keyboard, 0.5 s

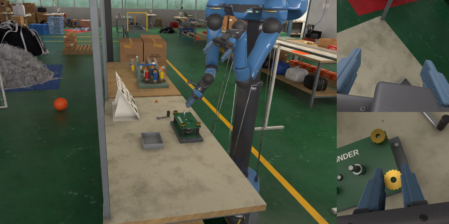R 153 666 1812, -56 83 -4, -4 2 100, 26. L 227 243 1371, -62 54 -56, -76 -25 60, 94. Base. Camera 1621, 1 37 93, 100 -3 0

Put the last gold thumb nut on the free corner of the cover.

R> d7 f14 s3 i1 q1 x26
